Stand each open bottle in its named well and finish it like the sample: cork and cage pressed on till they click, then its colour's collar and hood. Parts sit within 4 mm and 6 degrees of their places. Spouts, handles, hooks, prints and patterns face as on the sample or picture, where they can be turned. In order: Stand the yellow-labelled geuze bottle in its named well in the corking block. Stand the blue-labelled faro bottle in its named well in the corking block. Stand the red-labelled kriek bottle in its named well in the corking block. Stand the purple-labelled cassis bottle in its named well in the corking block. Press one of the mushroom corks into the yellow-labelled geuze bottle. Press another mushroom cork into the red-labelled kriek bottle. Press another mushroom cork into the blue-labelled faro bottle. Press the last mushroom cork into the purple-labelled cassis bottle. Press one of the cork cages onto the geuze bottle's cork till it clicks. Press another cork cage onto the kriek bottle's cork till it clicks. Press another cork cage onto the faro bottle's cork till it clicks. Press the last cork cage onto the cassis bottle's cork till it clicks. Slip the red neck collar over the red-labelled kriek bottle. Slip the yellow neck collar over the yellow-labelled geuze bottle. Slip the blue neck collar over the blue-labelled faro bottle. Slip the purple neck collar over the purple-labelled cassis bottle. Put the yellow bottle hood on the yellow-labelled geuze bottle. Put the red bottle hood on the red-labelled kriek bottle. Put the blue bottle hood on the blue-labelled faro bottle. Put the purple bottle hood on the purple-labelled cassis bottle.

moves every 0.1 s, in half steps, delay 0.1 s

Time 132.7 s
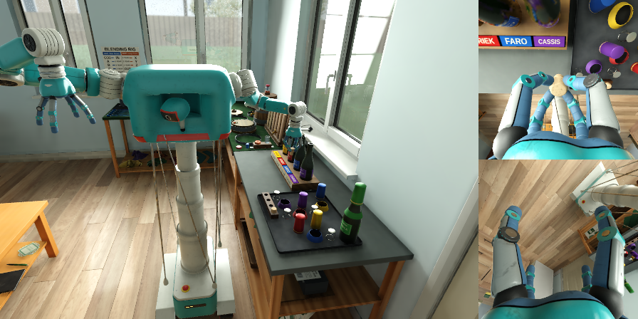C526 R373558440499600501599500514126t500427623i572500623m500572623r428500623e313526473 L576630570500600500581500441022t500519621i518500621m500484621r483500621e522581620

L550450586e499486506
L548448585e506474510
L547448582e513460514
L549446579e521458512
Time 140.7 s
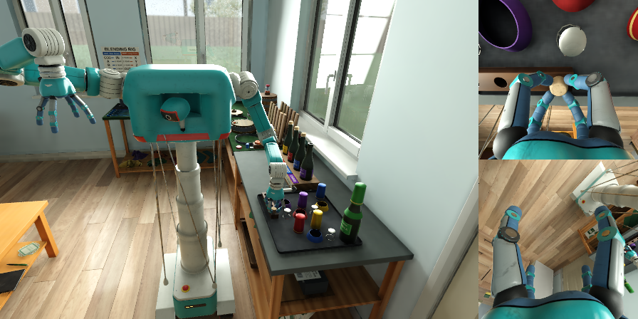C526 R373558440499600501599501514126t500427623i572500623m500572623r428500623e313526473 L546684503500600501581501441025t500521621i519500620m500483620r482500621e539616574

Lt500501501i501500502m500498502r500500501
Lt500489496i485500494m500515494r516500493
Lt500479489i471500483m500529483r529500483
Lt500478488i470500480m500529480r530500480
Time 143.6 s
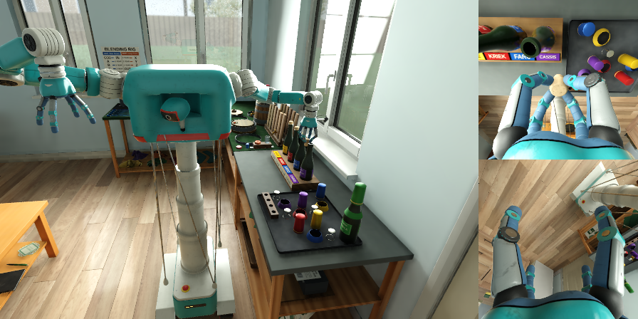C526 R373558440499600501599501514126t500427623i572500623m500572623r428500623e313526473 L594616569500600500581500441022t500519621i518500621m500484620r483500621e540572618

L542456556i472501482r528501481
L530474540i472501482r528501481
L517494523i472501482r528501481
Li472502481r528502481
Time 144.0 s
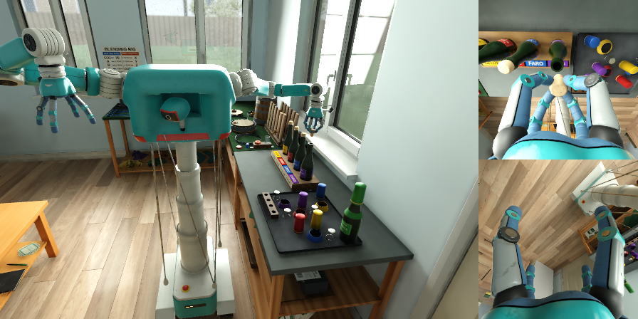C526 R373558440499600501599501514126t500427623i572500623m500572623r428500623e313526473 L600611578500600500581500441022t500519621i518500621m500484620r483500621e541568619

L501498503i472502481r528502481
L500498500i472502482r528502481
Li472502482m500525484r528502481
Li472502481r528502481
Li472502481r528502481
Li472502482r528502481
L498498499i472502482r528502481
Li472502482r528502481
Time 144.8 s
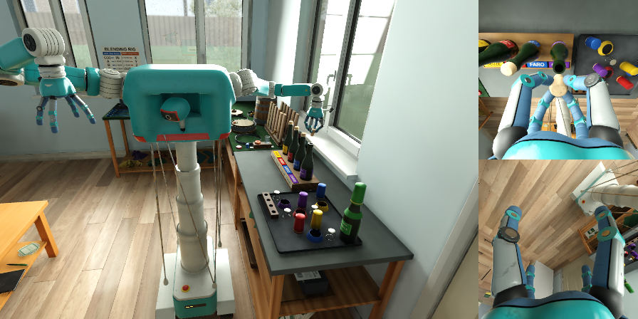C526 R373558440499600501599501514126t500427623i572500623m500572623r428500623e313526473 L601611578500600500581500441022t500519621i518500621m500484620r483500621e541568619

Li472502481r528502481
Li472502482r528502481
Li472502482r528502481
L500506500i472502482r528502481
L500520500i472502482r528502481
L500530500i472502481r528502481
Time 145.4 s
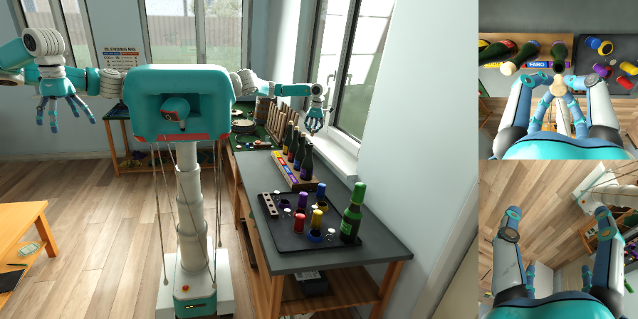C526 R373558440499600501599501514126t500427623i572500623m500572623r428500623e313526473 L600612578500600500581500441022t500519621i518500621m500484620r483500621e541569619

L500536500i472502481r528502481
L499538502i472502482r528502481
L499538502i472502482r528502481e493532492
L500536500i472502481r528502481e493546484
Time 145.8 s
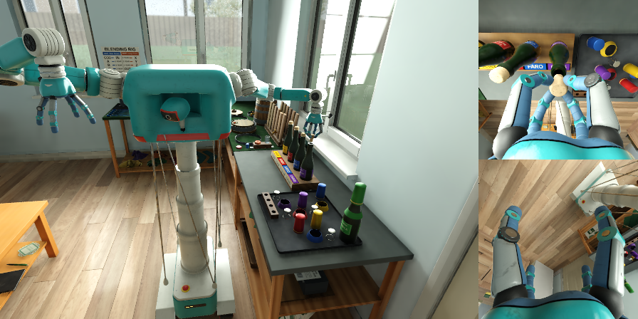C526 R373558440499600501599501514126t500427623i572500623m500572623r428500623e313526473 L600620578500600500581500441022t500519621i518500621m500484620r483500621e540573618

L500532500i472502481r528502481e493542484
L500524500i472502481r528502480e496524491
L500518500i472502481r528502480e498512496
L497516501i472502482r528502481e498508496
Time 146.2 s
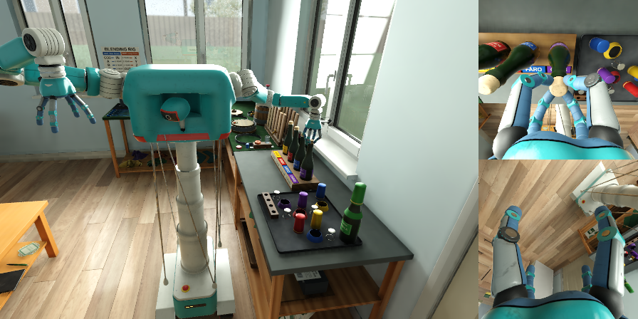C526 R373558440499600501599500514126t500427623i572500623m500572623r428500623e313526473 L601626578500600500581500441022t500519621i518500621m500484620r483500620e538579616

L500520500i472502482m501525484r528502482
L500526500t500480489m500527482
L499528502
L499530502500500504500
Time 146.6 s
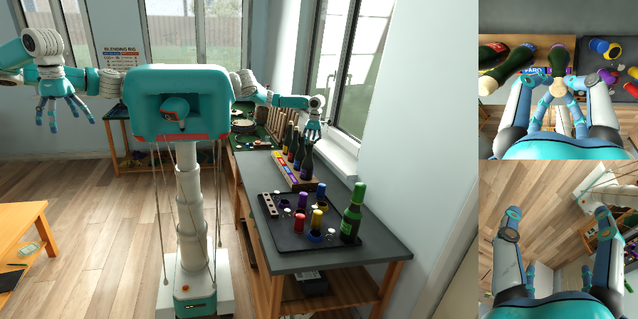C526 R372559440500600501599500514126t500427623i572500623m500572623r428500623e313526473 L600627578502600500581499441022t500519621i518500620m500484620r484500620e538580615

hold
hold
L499516502t500490496i484500493m500515493r515500493
L499502502t500501500i499500500m500501500r501500500
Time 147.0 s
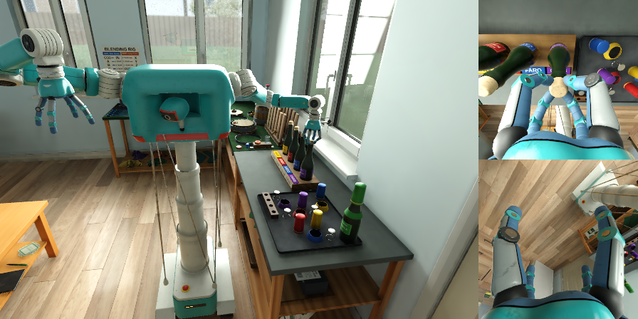C526 R372559440500600501599500514126t500427623i572500623m500572623r428500623e313526473 L600627578501600500581499441022t500519621i518500620m500484620r484500620e538579615

L500502500t500501500i501500500m500499500r499500500
L500502500t500502500i502500500m500498500r498500500
L500498500t500503500i503500500m500497500r497500500
L500492500t500503500i503500500m500497500r497500500
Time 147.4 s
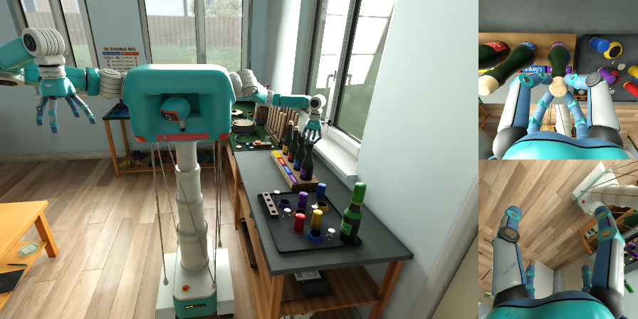C526 R373558440499600501599500514126t500427623i572500623m500572623r428500623e313526473 L600626578500600500581500441027t500522621i521500621m500482621r481500621e539579616

L500474500t500503500
L498458499i504500501m500495501r495500501
L491458495t500503502i505500502m500493502r494500502
L480470486t500503502i505500502m500493502r494500502
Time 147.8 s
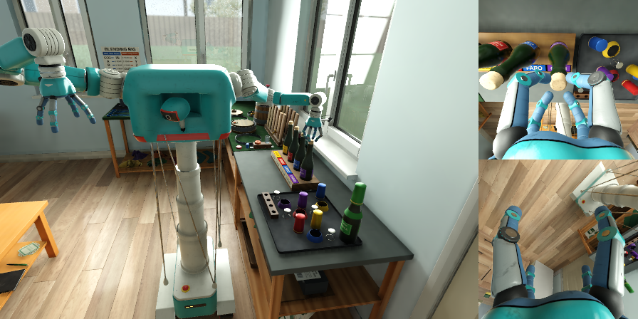C526 R373558440499600501599500514126t500427623i572500623m500572623r428500623e313526473 L600621578500600500581500441034t500525621i524500621m500478621r477500621e539576617

L457488471t500503501r495500501
L437508457500500500500i502500501m500497501r497500501e474524501
L433534448t500502500i502500500e471540495
L437556445m500498500
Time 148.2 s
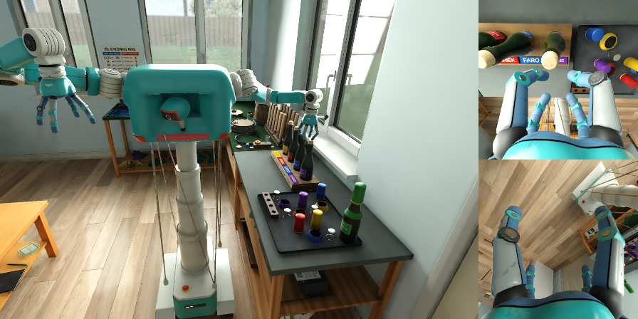C526 R373558440499600501599501514126t500427623i572500623m500572623r428500623e313526473 L590620570500600500581500441043t500528623i528500623m500472623r472500623e535580617

L442570444i501500500r499500500
L447576447m500499500
L450578451
L449580452
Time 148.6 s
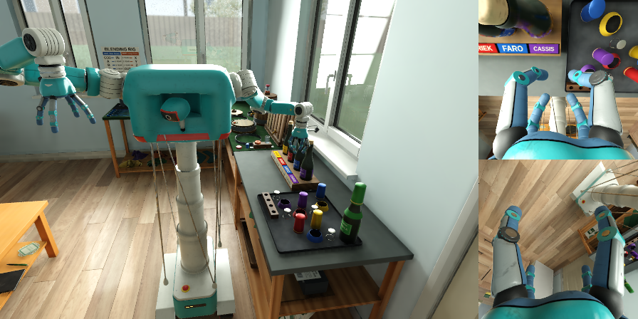C526 R373558440499600501599501514126t500427623i572500623m500572623r428500623e313526473 L577636559500600500581501441046t500529623i529500623m500471623r471500623e529590613

L444578457
L439578458e459548474
L437574457e457546471
L438572455e461542471
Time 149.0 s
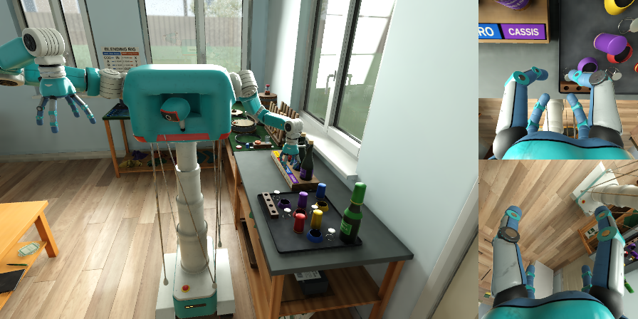C526 R373558440499600501599501514126t500427623i572500623m500572623r428500623e313526473 L565654549500600500581501441046t500530623i529500623m500471623r470500623e522600607

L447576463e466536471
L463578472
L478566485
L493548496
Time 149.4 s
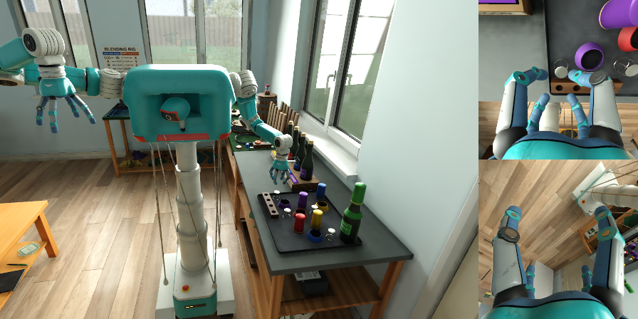C526 R373558440499600501599501514126t500427623i572500623m500572623r428500623e313526473 L554671541499600500581501441046t500530623i529500623m500471623r470500623e516607601

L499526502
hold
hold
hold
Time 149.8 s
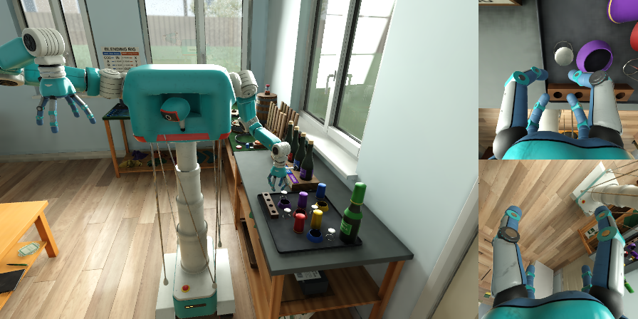C526 R373558440499600501599501514126t500427623i572500623m500572623r428500623e313526473 L554676541499600500581501441046t500530623i529500623m500471623r470500623e515607601

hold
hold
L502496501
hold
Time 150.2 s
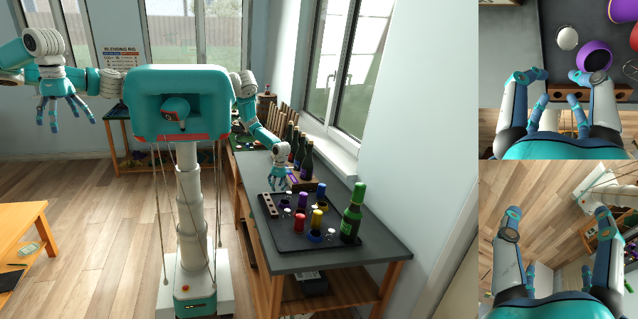C526 R373558440499600501599501514126t500427623i572500623m500572623r428500623e313526473 L554676541500600500581501441046t500530623i529500623m500471623r470500623e515607601

hold
hold
L516498500
L535498499
L552498497
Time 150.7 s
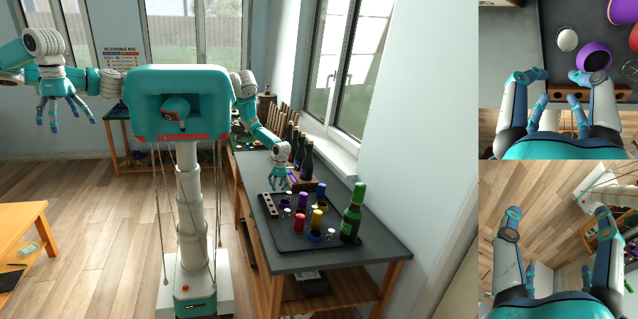C526 R373558440499600501599500514126t500427623i572500623m500572623r428500623e313526473 L557676541500600500581500441046t500530623i529500623m500471623r470500623e518608600

L561498498
L554498498
L539498499
L522498498
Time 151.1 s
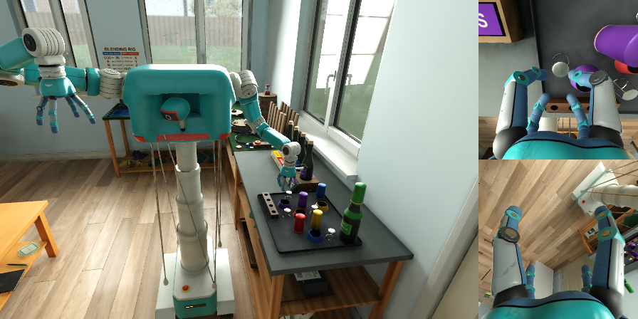C526 R373558440499600501599500514126t500427623i572500623m500572623r428500623e313526473 L568676541499600500581501441046t500530623i529500623m500471623r470500623e526608598

hold
hold
L499498502
hold
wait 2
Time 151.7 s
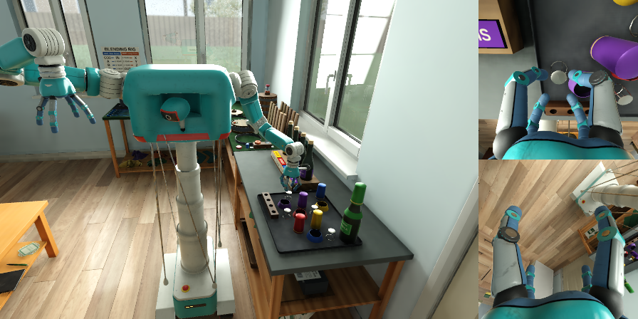C526 R373558440499600501599501514126t500427623i572500623m500572623r428500623e313526473 L570676540500600500581500441046t500530623i529500623m500471623r470500623e527608597

L497500501
hold
hold
hold
L502512501t500496500i495500500m500504500r505500500
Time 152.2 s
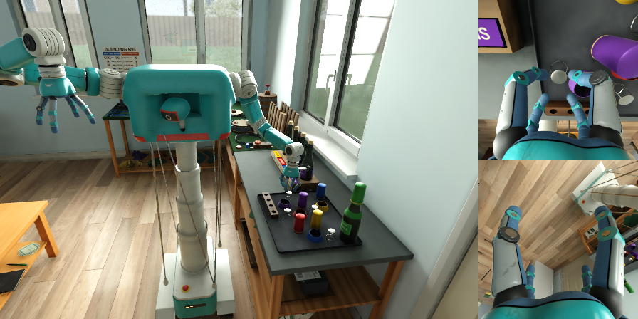C526 R373558440499600501599501514126t500427623i572500623m500572623r428500623e313526473 L570676540500600500581500441046t500530623i529500623m500471623r470500623e527608597

L503526499
L501530498t500496500m500504500e494514487
L500526500t500497499i495500499m500504499r504500499e493512489
L500516500t500499500i499500500m500502500r501500500
